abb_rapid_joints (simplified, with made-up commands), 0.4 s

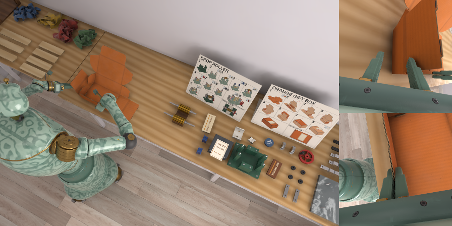R joints 57 42 -71 111 99 -71 -13, 402 -61 56, -2 58 -81, 100 4 0, 3. L joints 1 41 -19 137 49 -68 68, 413 168 94, 66 -46 -60, -13 -85 51, 45. Torso joints 363. Base. Camera 37 -837 1527, 34 21 -92, 49 -87 -2
T_ROB_R: MoveAbsJ [56.6,41.9,-71.2,110.7,98.6,-71.1,-13.4], v10, fine, tool0;
T_ROB_R: g_MoveTo 2.7;
T_ROB_L: MoveAbsJ [0.7,41.3,-18.8,136.8,49.3,-67.5,67.5], v10, fine, tool0;
T_ROB_L: g_MoveTo 44.7;
Set_torso [363.0];
Set_base [0.0,0.0,0.0];

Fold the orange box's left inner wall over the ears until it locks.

T_ROB_R: MoveAbsJ [56.5,41.2,-71.8,109.4,99.5,-71.8,-14.2], v20, fine, tool0;
T_ROB_R: g_MoveTo 0.0;
T_ROB_L: MoveAbsJ [20.6,42.4,-26.1,111.9,82.2,-54.7,36.2], v300, fine, tool0;
T_ROB_L: g_MoveTo 89.7;
Set_base [-0.1,0.0,0.0];
